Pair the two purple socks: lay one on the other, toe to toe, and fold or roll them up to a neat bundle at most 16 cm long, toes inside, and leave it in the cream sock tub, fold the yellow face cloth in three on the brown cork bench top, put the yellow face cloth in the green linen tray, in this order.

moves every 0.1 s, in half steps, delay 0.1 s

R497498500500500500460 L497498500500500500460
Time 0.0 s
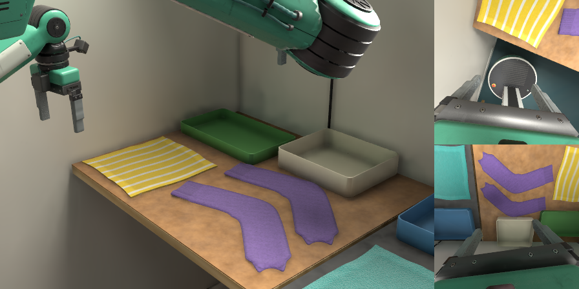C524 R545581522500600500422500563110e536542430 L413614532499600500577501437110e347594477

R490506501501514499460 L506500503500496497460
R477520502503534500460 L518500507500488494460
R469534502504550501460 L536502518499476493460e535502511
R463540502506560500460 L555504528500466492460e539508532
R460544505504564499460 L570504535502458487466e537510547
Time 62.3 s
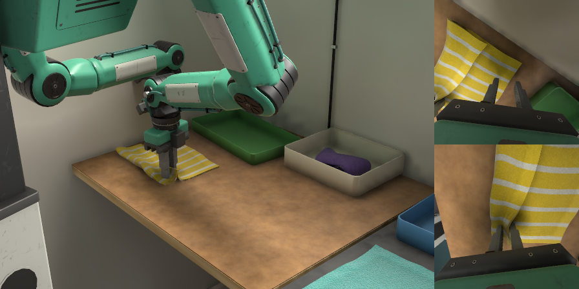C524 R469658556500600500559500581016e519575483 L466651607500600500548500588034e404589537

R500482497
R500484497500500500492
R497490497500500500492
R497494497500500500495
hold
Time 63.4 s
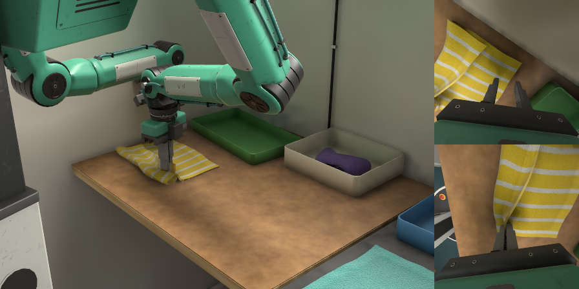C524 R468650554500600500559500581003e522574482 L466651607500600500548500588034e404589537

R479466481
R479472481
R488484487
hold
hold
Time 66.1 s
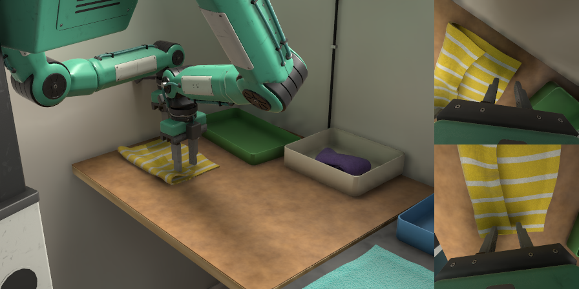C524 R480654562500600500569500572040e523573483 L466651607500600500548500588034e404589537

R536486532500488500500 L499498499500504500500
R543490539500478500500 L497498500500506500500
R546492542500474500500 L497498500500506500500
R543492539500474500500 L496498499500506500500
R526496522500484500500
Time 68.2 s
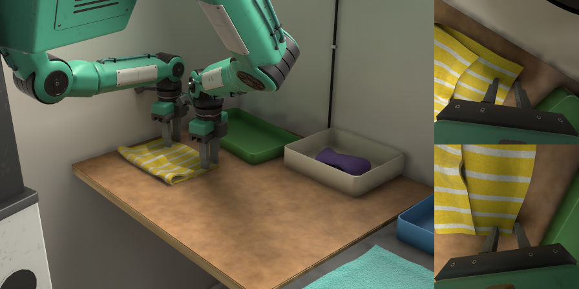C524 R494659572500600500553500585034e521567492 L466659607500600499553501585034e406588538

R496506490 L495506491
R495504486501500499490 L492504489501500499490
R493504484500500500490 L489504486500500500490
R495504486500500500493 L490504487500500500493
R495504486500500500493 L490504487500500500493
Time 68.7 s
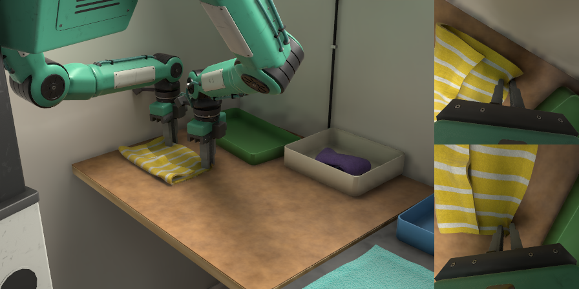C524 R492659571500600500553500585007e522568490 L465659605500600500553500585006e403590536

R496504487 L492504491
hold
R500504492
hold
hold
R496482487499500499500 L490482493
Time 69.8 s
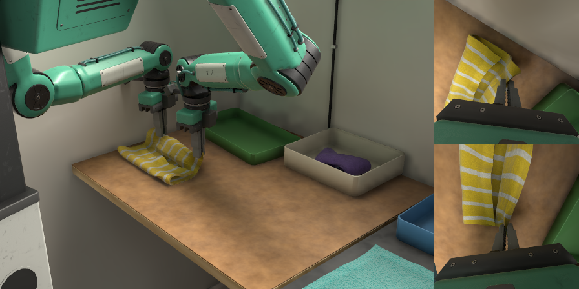C524 R485648563500600501553499585005e529568485 L457649597501600500553500585005e394594528

R449518455 L444516457
R450522454 L444520457e447508462
R454516458 L447516459
R461510462 L455508465501500501500
R478504477 L474502478
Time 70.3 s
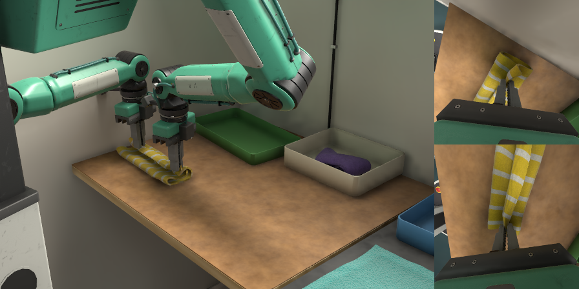C524 R472653553500600501553499585005e526573481 L444653586501600500553500585005e382596517

hold
hold
L499498501
R501498499500500500540 L497496500501500501540
R500498497500500500540 L497496500501500501540
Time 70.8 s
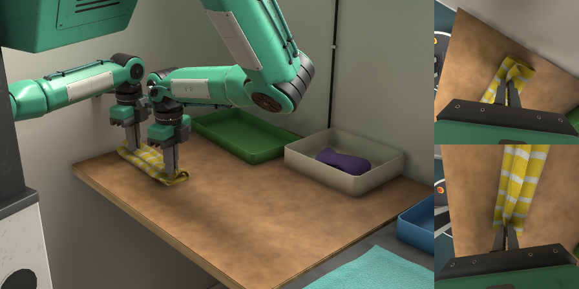C524 R471653552500600500553500585007e526574480 L443654585500600500553500585010e381596516

R500500497500500500540 L497498500500500500540
R499498499500500500527 L500498500500500500525
R500498500
hold
hold
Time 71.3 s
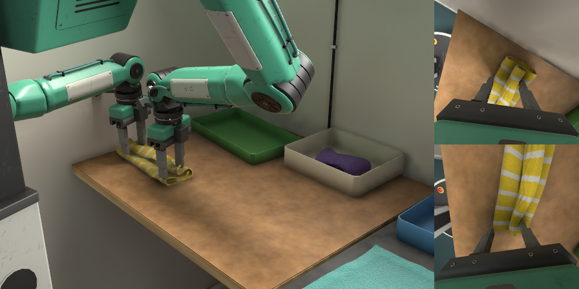C524 R471653552500600500553500585056e526574480 L442653586500600500553500585056e381596516

R500498497 L499496496
R499496496 L497496494
R493490493 L493490493
R490484490e499504496 L490484490
R490476490e501502496 L490476490
R493472493500500500490e506498500 L493472493500500500490
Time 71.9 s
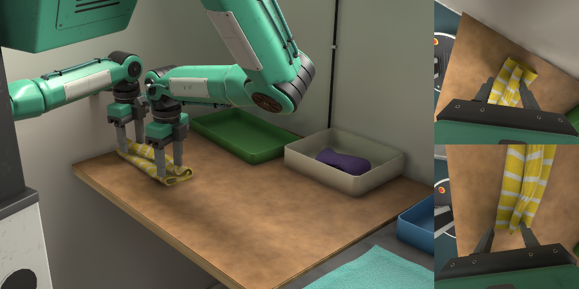C524 R470651550500600500553500585056e526574479 L441651584500600500553500585056e379596514

R503478506 L503478503
R510490519 L512488516
R511494526 L515492521
R511496523 L514494520
R505496511 L510496510
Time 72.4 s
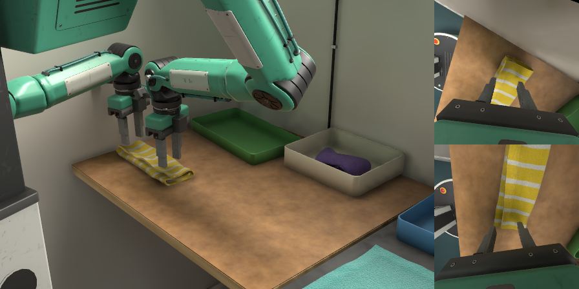C524 R471647554500600500553500585046e526572483 L443647588500600500553500585046e382596518

R501496501
L500496497
hold
R499502499 L499500499
R496512496 L496512496
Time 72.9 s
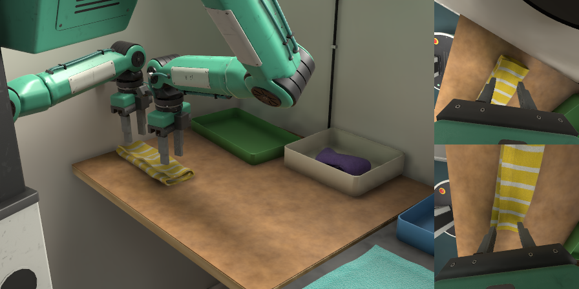C524 R472647555500600500553500585046e526572483 L443647589500600500553500585046e382596518

R493522493 L493522493
R493530490 L492530491
R495534491 L493534493
R496538493 L496538493
R499538496 L500538497
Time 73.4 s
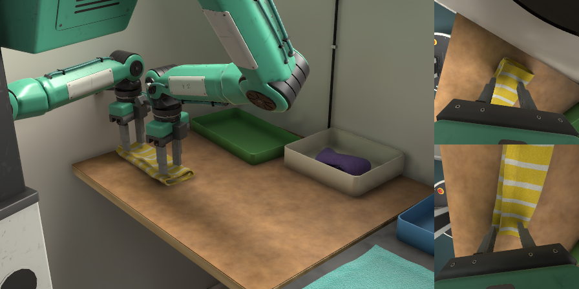C524 R470654554500600500553500585046e522574482 L442655587500600500553500585046e381596516

R499526499 L501526499
R499512499 L500512497
R500510497 L499510499
R500506497499500501490 L500506497499500501490
R499506499499500501490 L500506497499500501490
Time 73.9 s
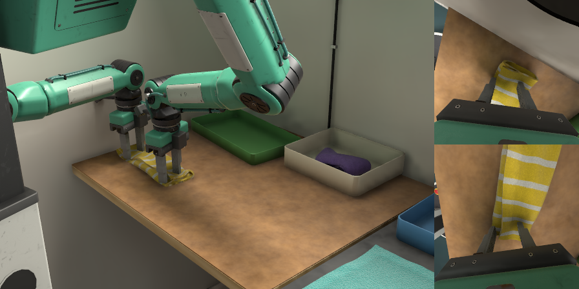C524 R470658554501600501553499585046e521575482 L442658587500600501553500585046e382596517

R499506499499500501490 L500506497500500500490
R499504496 L499504496
R500504494497500500490 L497506497499500501490
L499506496497500500490
R499506496499500501490 L499504496500500500490
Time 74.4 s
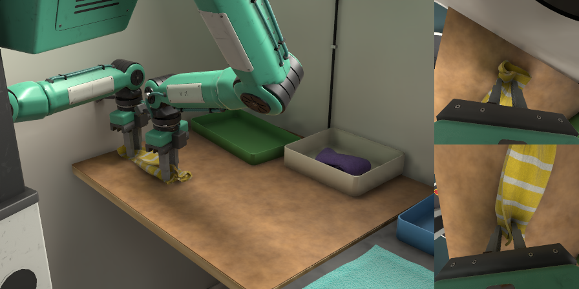C524 R470658554501600501553499585022e521575482 L442658587500600500553500585020e382596517

L497504497500500500490
R501506496499500501493 L497506497499500501494
R501506496499500501493 L497506497499500501494
R503506497499500499495 L499504496
R500504497499500499495
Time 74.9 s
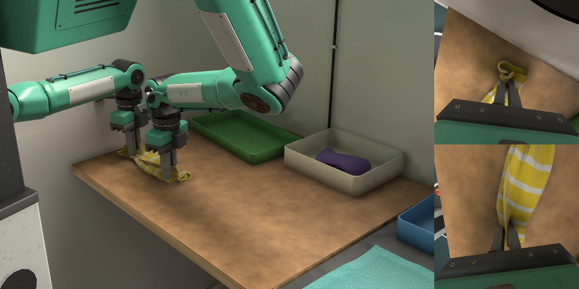C524 R470658554500600500553500585009e521575482 L442658587500600500553500585007e382596516

R501504496500500500495
R503506497
hold
hold
R513482504 L510482504
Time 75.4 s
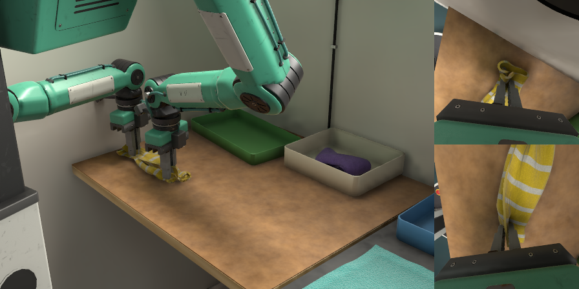C524 R469658554500600501553500585009e521575482 L442658587500600500553500585007e382596516

R524458510 L522458512500500500500
R534438518499502499500 L534438520500502500500
R541428525 L543428525501502499500
R555436534501502499500 L556436532501502499500
R567452541501504499500 L570452541501504499500
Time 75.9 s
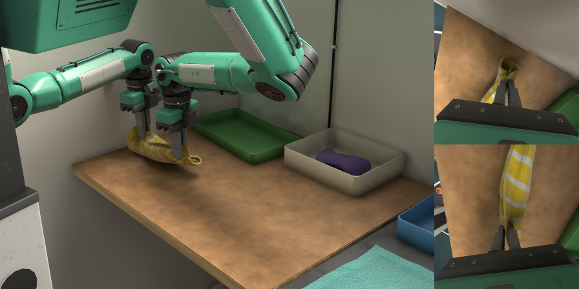C524 R479643561501600501554499584009e530568485 L452643594501600501554499584007e390595524

R577474548501504499500 L583472551501504499500
R584490552501504499500 L589490555501504499500e575470569
R585498554503504497500 L592498558501504499500
R584500552503504497500 L591498557503504497500
R585500554503504497500 L592496555501504496500
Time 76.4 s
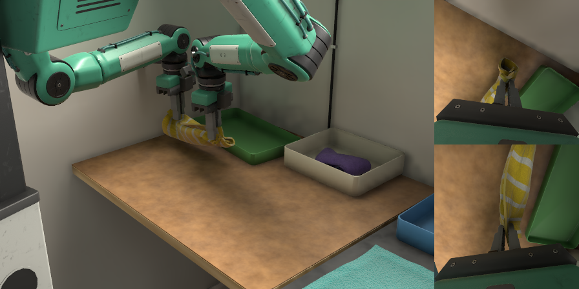C524 R502640575502600502557497582009e534561491 L476640609502600501557498582007e411586541

R587500555503506497500 L592498555501504496500
R584500555 L592500555503504497500
R581498552501504499500 L588500554503504497500
R566498542503504497500 L573498544503504497500
R543500528503504497500 L548496529
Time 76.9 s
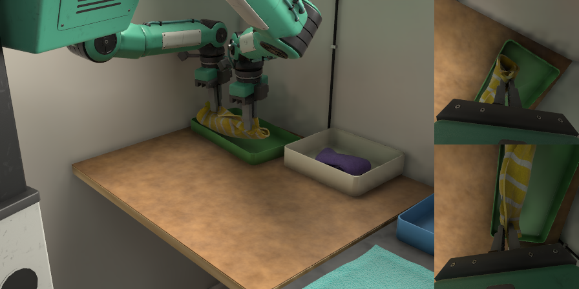C524 R524640590503600502560496580009e529553501 L500641625504600502560496580007e434566557

R522498512 L525496512
L506496500501502499500
L496498496
hold
R500498497
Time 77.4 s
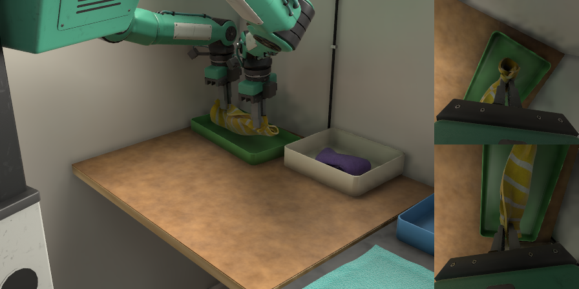C524 R527640592504600503560495579009e528552502 L503641627504600503561495579007e438561560

hold
L496496496
hold
L496496496
hold
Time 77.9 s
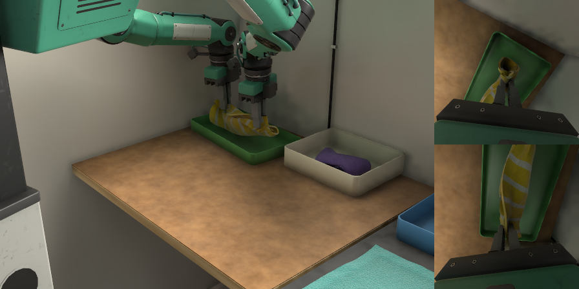C524 R527640592504600503561495579009e528552502 L503641626504600503561495579007e437562560

hold
hold
L497496497
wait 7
R499502499e484506507 L497502497
R499516499e484520507 L497516497e505506509
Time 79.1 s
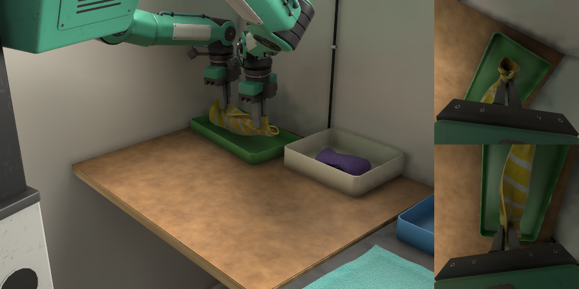C524 R527640592504600503561495579009e527553502 L503641626504600503561495579007e437562560

R499534496e487534507 L497532497e505520509
R500544497e486538508 L499544499e508526509
R499546499e484538510 L500546497e511524509
R499540499e489538508 L499540496e508528506
R500532497e494538506 L499532496e504532504
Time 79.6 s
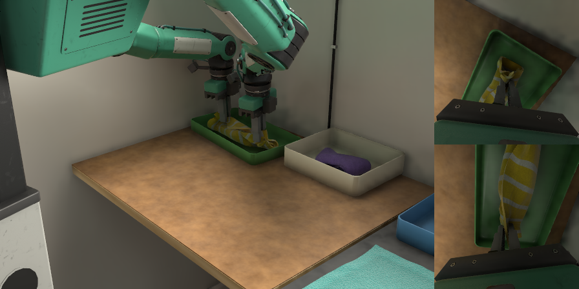C524 R527653592504600503560495579009e525563503 L503653627504600503561495579007e437571560

R500520497e503534503 L499520496e500538503
L496510496e503520503
hold
L499504496
R499502496
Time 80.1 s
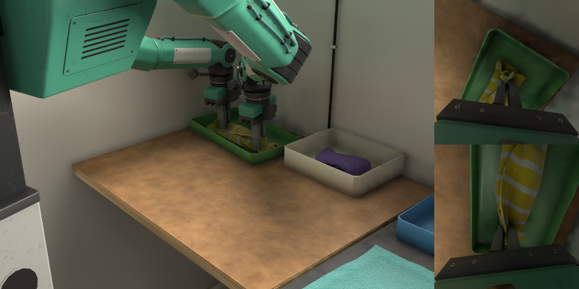C524 R527655592504600503561495579009e527568502 L502656627504600503561495579007e437577560

hold
R499500496499500499537 L499500496500500500539
hold
R500500497500502500500
R500500497 L497500497
hold
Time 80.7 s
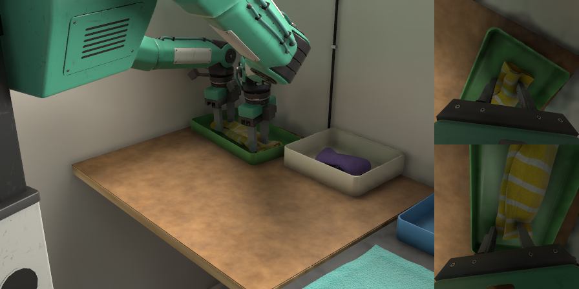C524 R527655592505600503561495579046e527568502 L503656626504600503561495579046e437577560

hold
R499490496 L497490497
R497466494 L496466496
R495442489501500499534 L490442490501500499534
R488430467504500496500 L478432477504500496500
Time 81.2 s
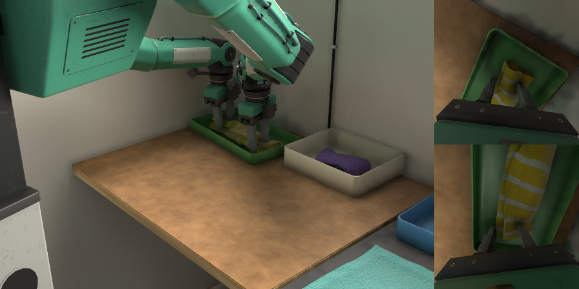C524 R526651591505600503561495579048e532567500 L502651626505600503561495579046e434581558

R481436437506500492500 L463436458509500492500
R476454406510500487500 L447454440512500486500
R471470386513500485500e568524407 L436468428513500485500e412580423
R468478381514500483500e555524408 L431476425514500483500e410570421
R470480391513500485500e543516420 L438478430513500485500e418554424
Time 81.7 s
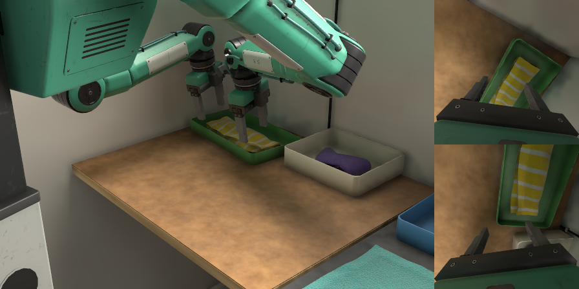C524 R520638570516598513560481578080e552571477 L490638612516598513559480578080e413602538

R476484415510500487500e528510443 L450484445510500487500
R484488443506500492500 L467488463507500493500
R492496472501500496500 L483496483503500497500
R497500491
hold
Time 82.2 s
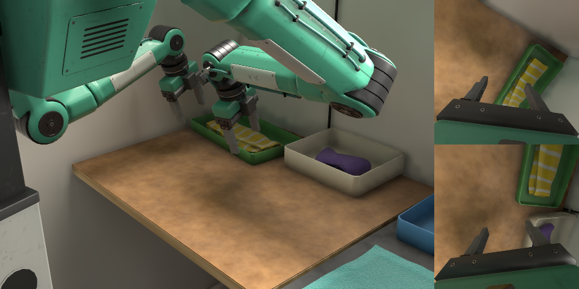C524 R516635553524595520557470576080e557572468 L481635601524595520558470576080e403607529

L499498499
hold
hold
hold
R497498500
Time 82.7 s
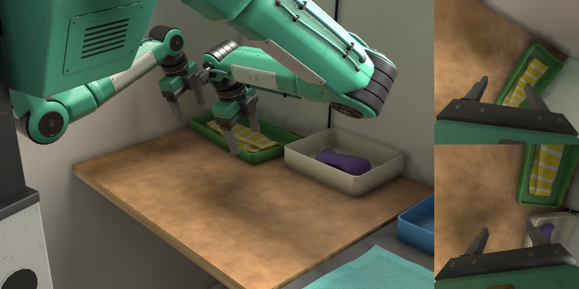C524 R516635554524595519558470576080e557572468 L481635601523595519558470576080e403607529

hold
R499498499
hold
hold
hold
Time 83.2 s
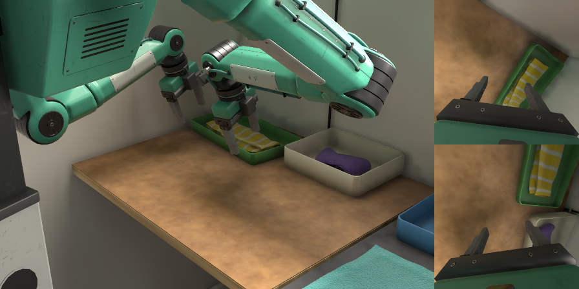C524 R516635554524595519558470576080e557572468 L481635601523595519558470576080e403607529

hold
hold
hold
hold
hold
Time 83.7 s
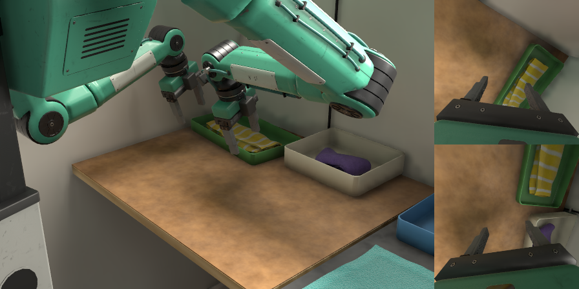C524 R516635554524595519558470576080e557572468 L481635602523595519558470576080e403607529

done
